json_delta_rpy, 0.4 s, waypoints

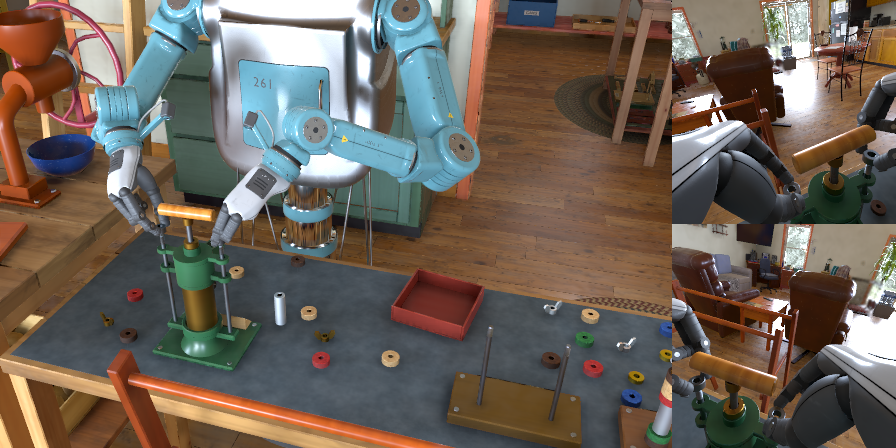R 538 -65 248, 0 53 -85, 100 1 0, 6, tips 15 32 124, 16 60 125, 6 46 63. L 537 49 247, 1 -53 -85, -100 -1 0, 5, tips 15 -32 124, 15 -61 126, 6 -44 67. Base. Camera 1319 493 788, -82 -26 -51, -30 95 0

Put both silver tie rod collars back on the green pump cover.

{"right": {"position": {"x": -0.2, "y": 1.2, "z": -12.2}, "grip": 0.00, "thumb": {"thumb_x": 2.0, "thumb_y": 11.0, "thumb_z": -3.0}, "index": {"index_x": 0.6, "index_y": -9.2, "index_z": -2.5}, "middle": {"middle_x": 0.0, "middle_y": 0.0, "middle_z": -0.1}}, "left": {"position": {"x": 0.3, "y": 0.8, "z": -11.8}, "grip": 0.00, "thumb": {"thumb_x": -0.1, "thumb_y": -5.3, "thumb_z": -0.6}, "index": {"index_x": 0.4, "index_y": 5.2, "index_z": -1.3}, "middle": {"middle_x": -0.1, "middle_y": 0.1, "middle_z": 0.6}}, "base": {"forward": 0.1, "left": 0.0, "turn_left": 0.0}}
